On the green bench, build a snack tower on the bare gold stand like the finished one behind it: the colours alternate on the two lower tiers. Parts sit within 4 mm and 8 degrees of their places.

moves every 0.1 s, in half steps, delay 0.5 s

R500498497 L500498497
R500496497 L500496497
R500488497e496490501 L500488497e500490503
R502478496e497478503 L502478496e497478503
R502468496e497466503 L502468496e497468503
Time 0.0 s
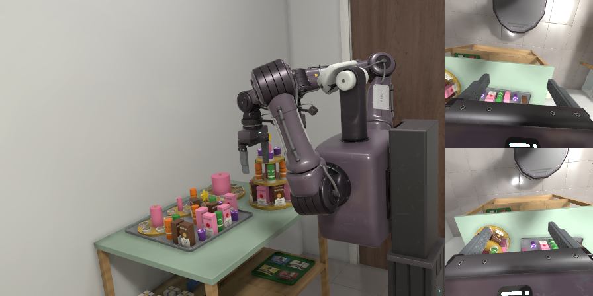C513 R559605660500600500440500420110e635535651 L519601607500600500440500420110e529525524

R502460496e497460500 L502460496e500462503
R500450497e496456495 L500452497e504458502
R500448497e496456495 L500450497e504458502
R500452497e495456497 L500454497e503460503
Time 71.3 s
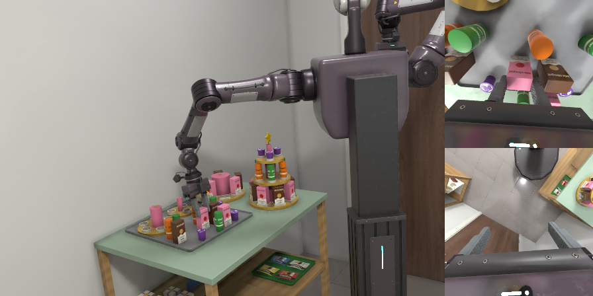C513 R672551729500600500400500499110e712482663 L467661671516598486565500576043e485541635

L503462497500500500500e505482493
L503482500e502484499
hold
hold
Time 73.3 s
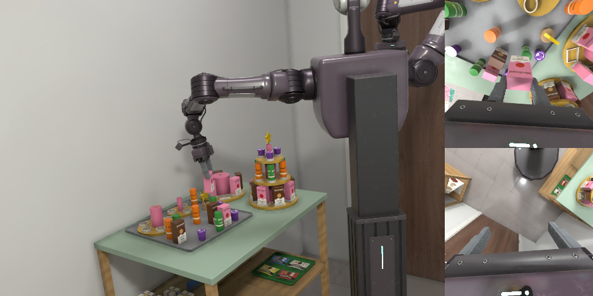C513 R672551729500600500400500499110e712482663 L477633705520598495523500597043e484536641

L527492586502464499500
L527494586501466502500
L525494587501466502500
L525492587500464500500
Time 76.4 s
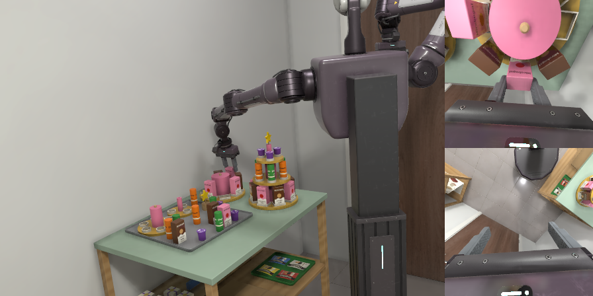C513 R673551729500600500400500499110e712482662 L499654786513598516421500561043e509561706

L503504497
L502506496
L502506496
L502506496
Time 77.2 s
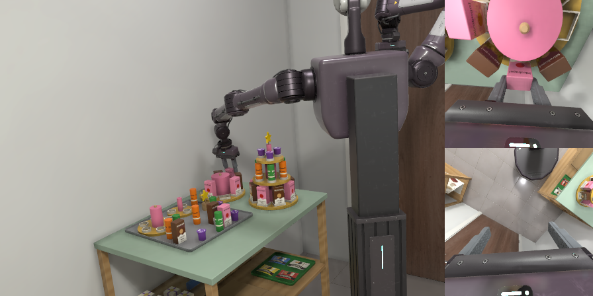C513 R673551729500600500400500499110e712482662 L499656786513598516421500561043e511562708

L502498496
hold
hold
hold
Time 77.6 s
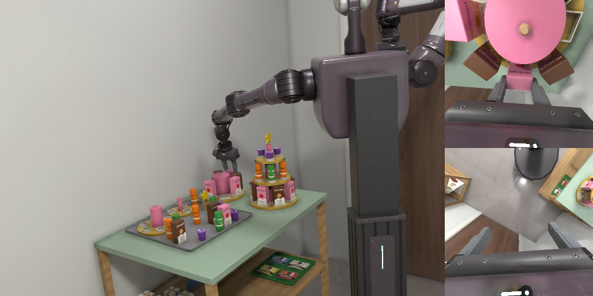C513 R673551729500600500400500499110e712482662 L499658786513598516421500561043e512563708

L503500495
hold
L503494495
hold
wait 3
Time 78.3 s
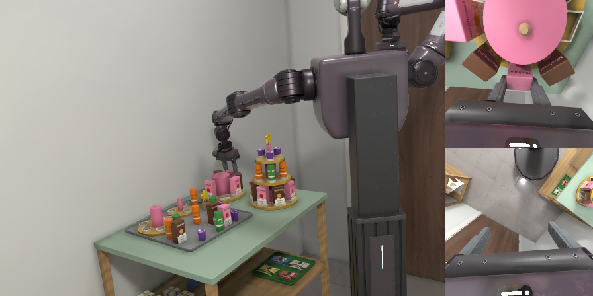C513 R673550729500600500400500499110e712482662 L498659786513598516421500561043e512563709

hold
L502498496
hold
L505494496
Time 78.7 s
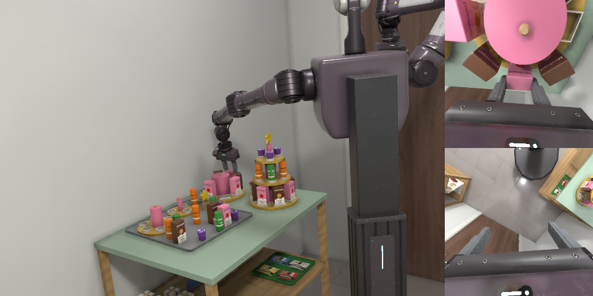C513 R673551729500600500400500499110e712482662 L499658786513598516421500561043e512563708

L505492496
hold
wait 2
L503498495
L503500495
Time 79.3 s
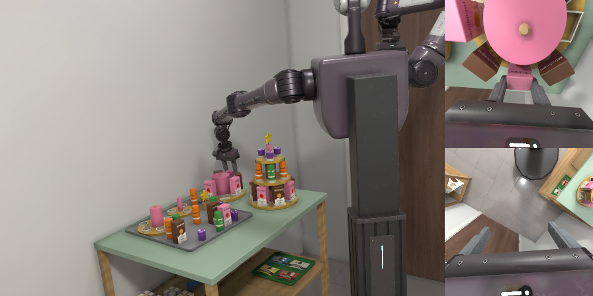C513 R673551729500600500400500499110e712482662 L499658786513598516421500561043e512563709

L502500496
L502496496
hold
hold
hold
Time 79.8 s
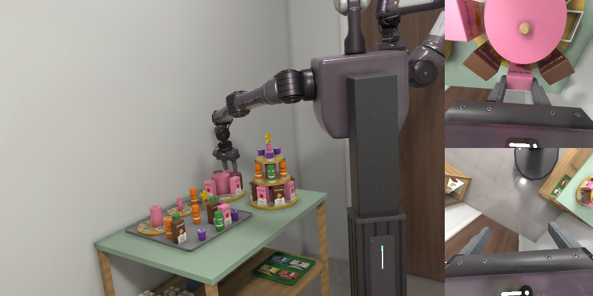C513 R673551729500600500400500499110e712482662 L499658786513598516421500561043e512563708

hold
L503500495
hold
L505494496
hold
L502494496
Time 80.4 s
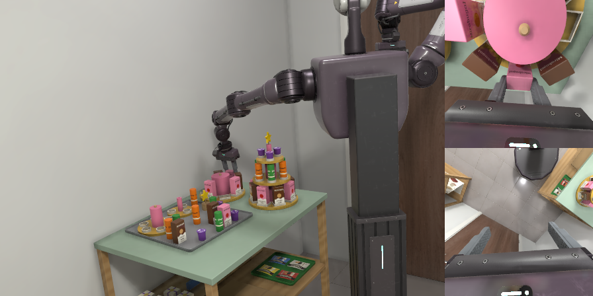C513 R673551729500600500400500499110e712482662 L498658786513598516421500561043e512563709

hold
hold
hold
L505498496
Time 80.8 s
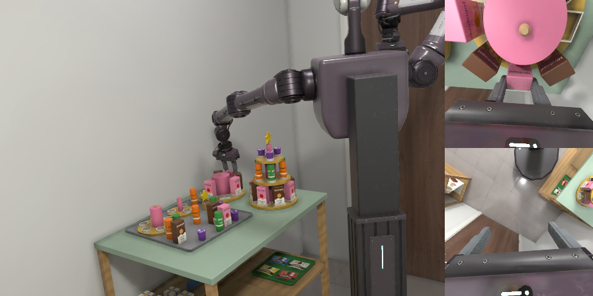C513 R673551729500600500400500499110e712482662 L499659786513598516421500561043e512563709

L503500495
L503498495
L503494495
hold
L502494496
hold
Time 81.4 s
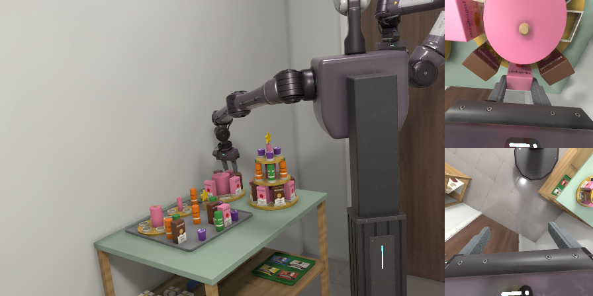C513 R673551729500600500400500499110e712482662 L499659786513598516421500561043e512563709

hold
hold
L503500495
L503502495
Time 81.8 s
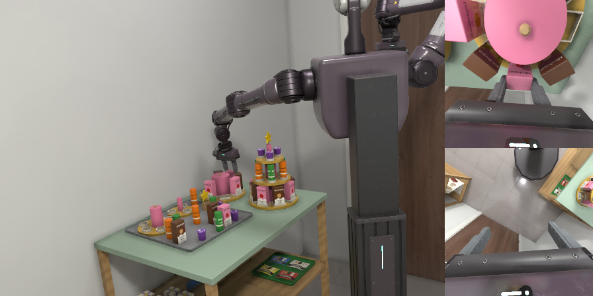C513 R673551729500600500400500499110e712482662 L499658786513598516421500561043e512563708

L503498495
L503494497
hold
hold
L503496495
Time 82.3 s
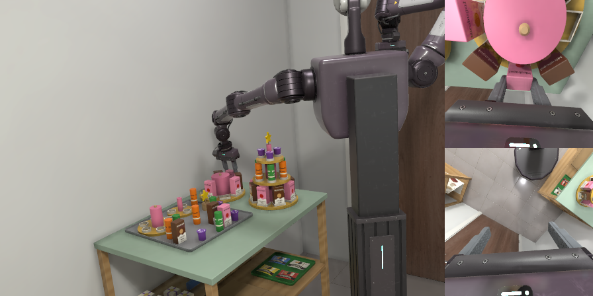C513 R673551729500600500400500499110e712482662 L498658786513598516421500561043e512563709

hold
hold
hold
L503498495
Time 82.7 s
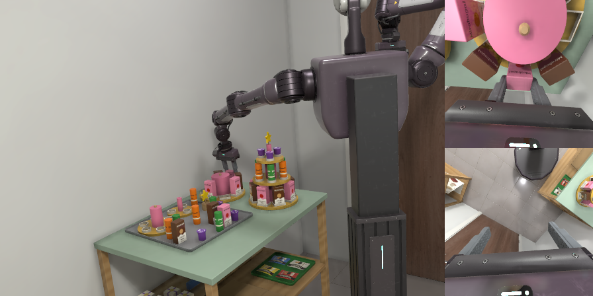C513 R673551729500600500400500499110e712482662 L499658786513598516421500561043e512563709

L503500495
hold
L502494496
hold
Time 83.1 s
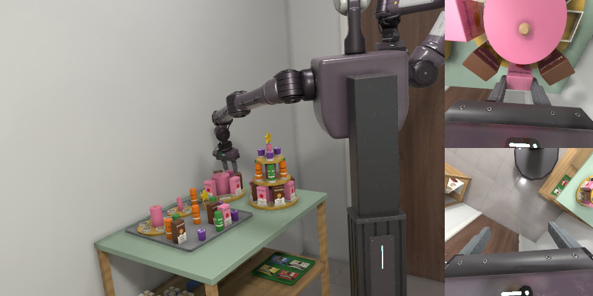C513 R673551729500600500400500499110e712482662 L499658786513598516421500561043e512563709

hold
L505494496
hold
L503496495
L502498496500500500510
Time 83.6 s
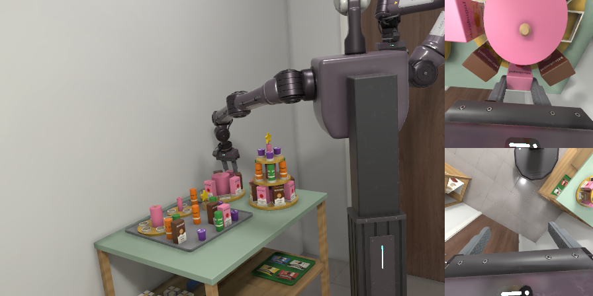C513 R673551729500600500400500499110e712482662 L498658786513598516421500561043e512563709

hold
L505496496
hold
hold
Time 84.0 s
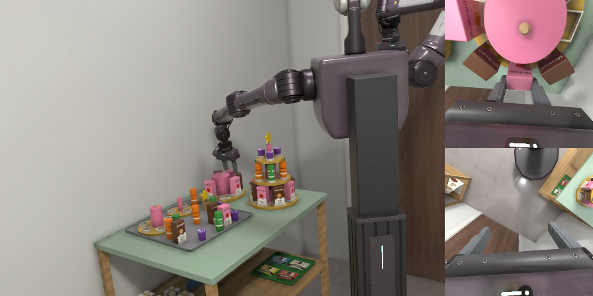C513 R673551729500600500400500499110e712482662 L499658786513598516421500561043e512563709

hold
hold
hold
L503474495
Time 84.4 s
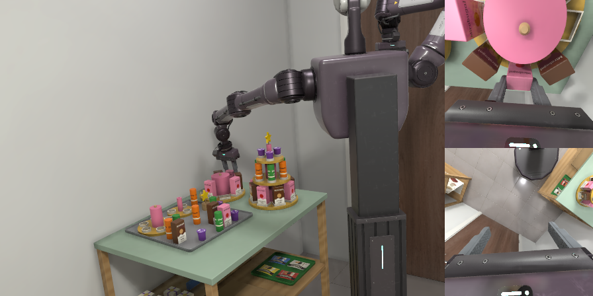C513 R673551729500600500400500499110e712482662 L499658786513598516421501561045e513563709

L505448493
L510430484503494500500
L518426469502490499500
L525432449502482499500
L536442434503476497500
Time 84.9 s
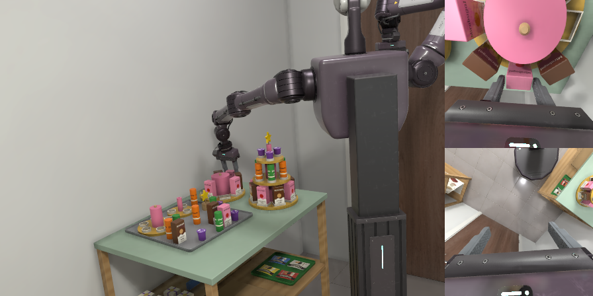C513 R673551729500600500400500499110e712482662 L499656786513598516421501561053e511562708

L541448422503472497500
L540450415503470497500
L537452412505468496500
L533452410505466496500
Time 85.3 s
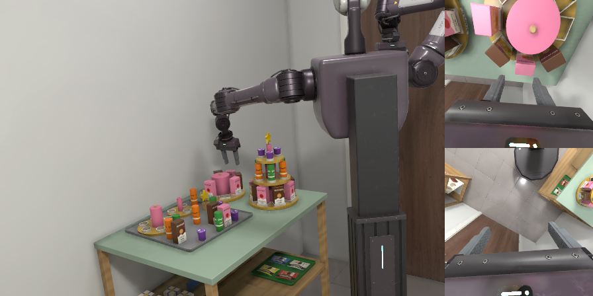C513 R672550729500600500400500499110e712482662 L501643782512598518417500556053e501557700

L526452408506466498500
L519456406504466499500
L514470406503464497500
L508486406503464497500
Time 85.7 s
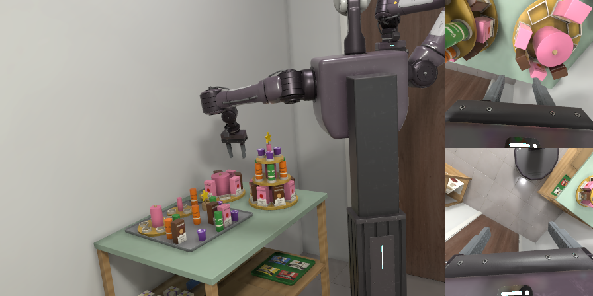C513 R673550729500600500400500499110e712482662 L509630762508597524406499534053e486552675

L501508406504464499500
L492528409506464500500e509470418
L487540408504466499500e514470424
L481544408504466499500
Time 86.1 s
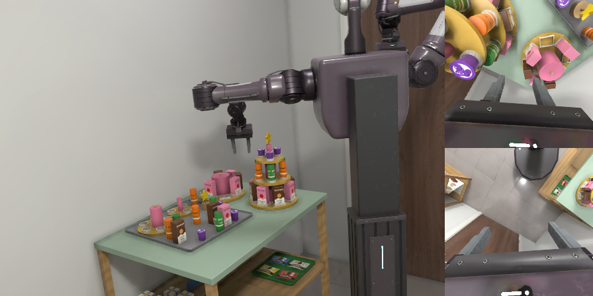C513 R673550729500600500400500499110e712482662 L513622745502596529401499511053e483546660

L472546407504464502500
L467546410505464503500
L462544411504466502500
L457544410504466502500e527470455
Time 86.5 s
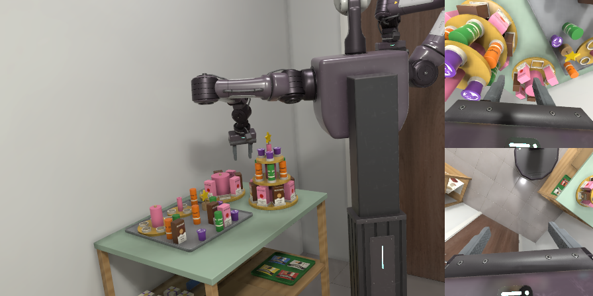C513 R673550729500600500400500499110e712482663 L511625724494595532402500483053e484537641

L451542413505466503500e525478462
L446542417505468503500e520484472
L449538426503472503500
L453532437501476502500
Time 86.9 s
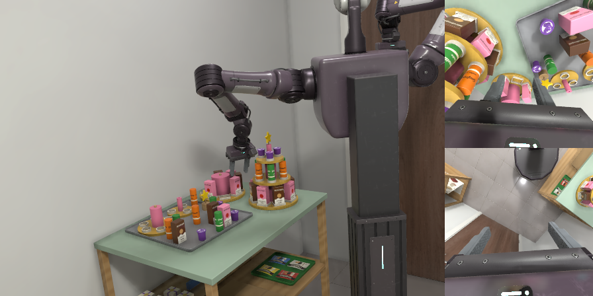C513 R673551729500600500400500499110e712481663 L504636705484593532410500457053e488529627

L466522455501482502500
L478514472501488502500
L490506485501494502500
hold
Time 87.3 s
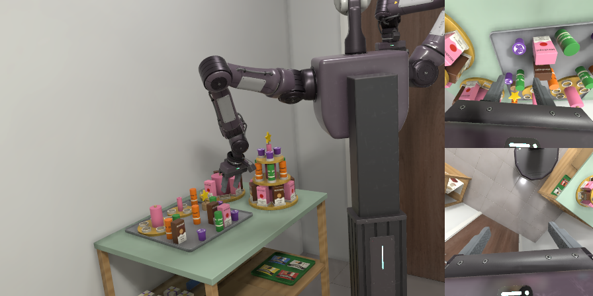C513 R673550729500600500400500499110e712482663 L492646684474592529425500434053e494523617

hold
hold
hold
hold
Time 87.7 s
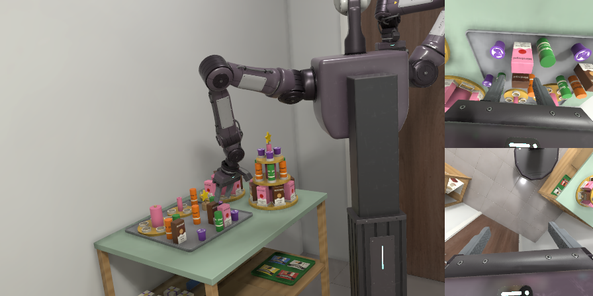C513 R672550729500600500400500499110e712482663 L486650678470591527432500427053e495522617

L501500502
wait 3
L500510497500498500500
L500526497500496500500
L500536497500496500500
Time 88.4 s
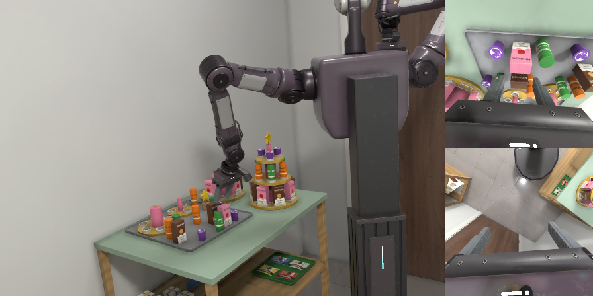C513 R673551729500600500400500499110e712482663 L486650678470591527432500427053e494523617

L499536496500496500500
L499528496
L502518496500498500487
L503508497
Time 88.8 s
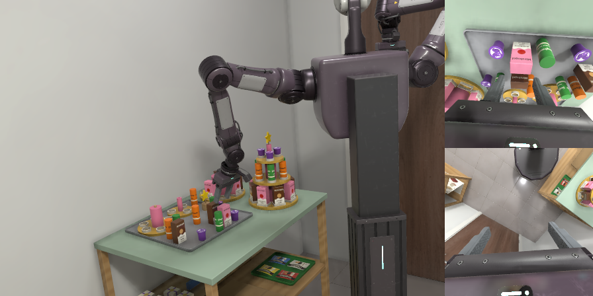C513 R673551729500600500400500499110e712482663 L486651678470591527433500426053e494523618

L503502497
hold
hold
hold
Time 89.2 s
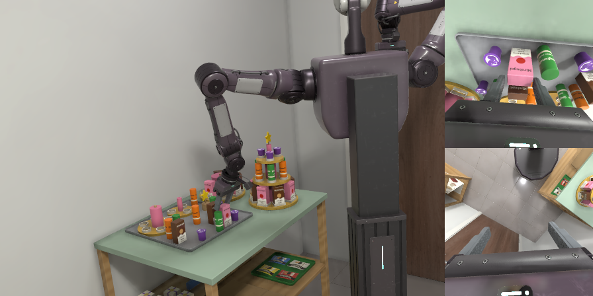C513 R672551729500600500400500499110e712482663 L485659678469592526435500424053e490528623

hold
L502498499501500502496
hold
hold
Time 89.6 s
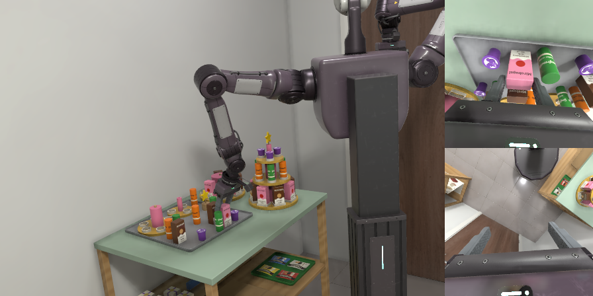C513 R673551729500600500400500499110e712482663 L485660677469592526435500424043e489529625

hold
L502476499
L502450499e526470459
L502434496e536460450
L503430497e539458453
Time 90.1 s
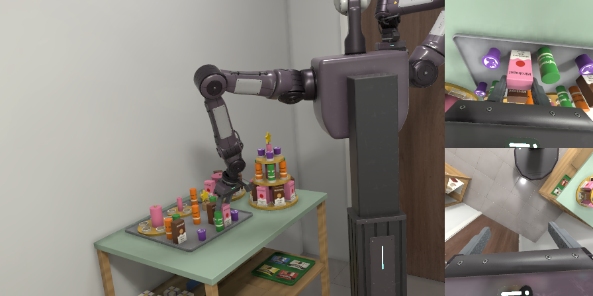C513 R672551729500600500400500499110e712482663 L485660677469591526435500424043e489529625

L503444497
L502462499
L500482500
hold
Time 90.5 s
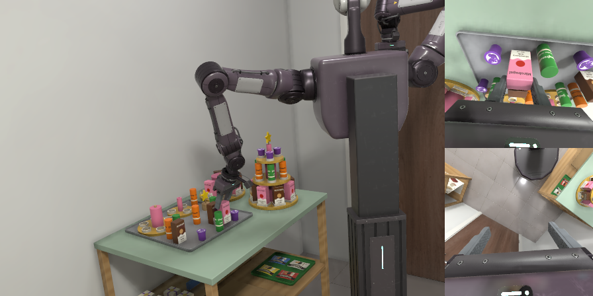C513 R672551729500600500400500499110e712482663 L485655678469591526435500424043e492526620

hold
hold
hold
hold
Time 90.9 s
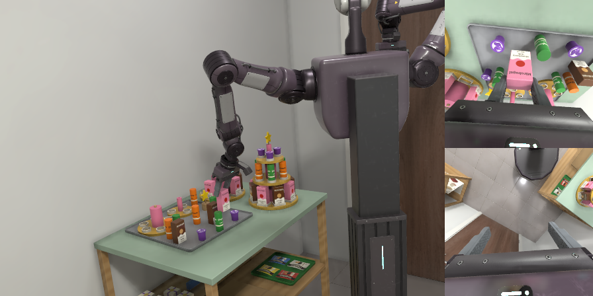C513 R673551729500600500400500499110e712482663 L485643677469591526435500424043e499519613

L503478513
L506460534
L509454559
L510456581500498500500
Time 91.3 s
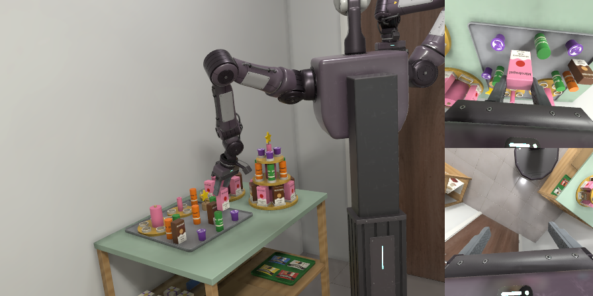C513 R672551729500600500400500499110e712482663 L485643678469591526435500424043e499518612

L506468595
L503484604
L501492608500498500500
L497494606
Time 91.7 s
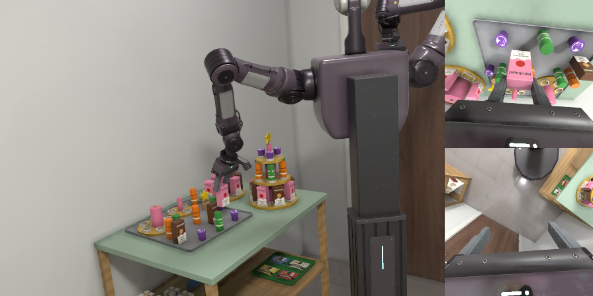C513 R672550729500600500400500499110e712482663 L486638683469591526435500424043e498518613

L494492603
L491492603
L487492604503498500500
L484492604
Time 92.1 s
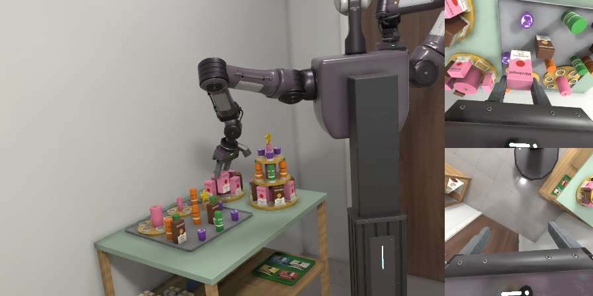C513 R673551729500600500400500499110e712482663 L487632705469591526436500423043e488529629

L477492602500498500500
L473492600
L470492600501498502500
L468492600501498502500e519530586
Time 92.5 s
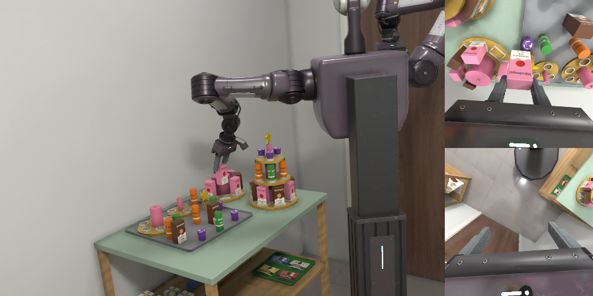C513 R672550729500600500400500499110e712482663 L485631728469592525437500423043e483540648

L463494598e528520593
L461496595
L462508584501498502500
L463524570
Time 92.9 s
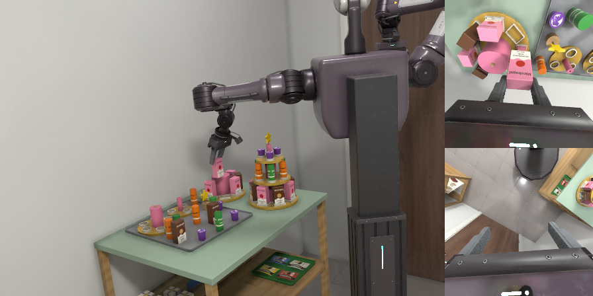C513 R672551729500600500400500499110e712482663 L480631749469592525438500422043e483548662

L476546542
L489562518
L494572502
L499570496
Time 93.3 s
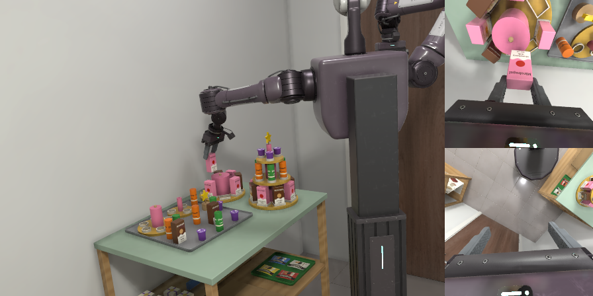C513 R673551729500600500400500499110e712482662 L472630771469592524439500421043e489553681

L502554496
L502534496
L502516496
hold
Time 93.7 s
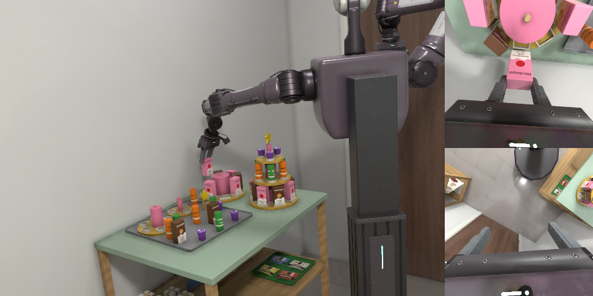C513 R673551729500600500400500499110e712482662 L467642783468592524439500420043e497560694

hold
hold
hold
hold
